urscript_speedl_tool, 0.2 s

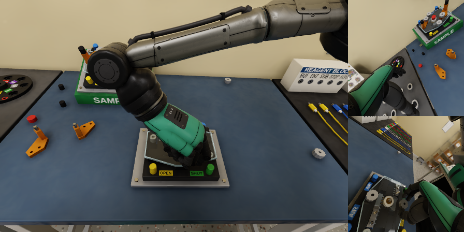R 35 306 207, 3 100 -1, 97 -3 -25, 30, tips 15 24 124, 24 69 125, 6 69 125, -10 40 66, -22 39 59. L -442 225 211, 0 100 0, 10 0 -100, 96, tips 15 12 123, 21 -106 124, 4 -106 125, -13 -107 122, -28 -104 102. Base. Head -16 32. Camera 379, 4 69 73, 100 -6 0

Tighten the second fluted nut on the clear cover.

speedl(in_tool([0.000, 0.000, 0.000, 0.00, 0.00, 0.00]), a=5) # right
rq_move(175) # right
set_thumb([0.000, 0.000, 0.000]) # right
set_index([0.000, 0.000, 0.000]) # right
set_middle([0.000, 0.000, 0.000]) # right
set_ring([0.000, 0.000, 0.000]) # right
set_little([0.000, 0.000, 0.000]) # right
speedl(in_tool([0.000, 0.000, 0.000, 0.00, 0.00, 0.00]), a=5) # left
rq_move(0) # left
set_thumb([0.000, 0.000, 0.000]) # left
set_index([0.000, 0.000, 0.000]) # left
set_middle([0.000, 0.000, 0.000]) # left
set_ring([0.000, 0.000, 0.000]) # left
set_little([0.000, 0.000, 0.000]) # left
set_base([0.000, 0.000, 0.00])
set_head([0.00, 0.00])
